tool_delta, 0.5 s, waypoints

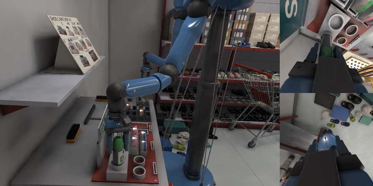R 78 495 1723, -1 100 0, 78 1 62, 59. L -61 463 612, 6 98 -19, 95 0 31, 52. Base. Camera 1421, 2 35 94, 100 -5 0

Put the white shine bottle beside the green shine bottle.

R500500500 L492502415501499500500 B500500500
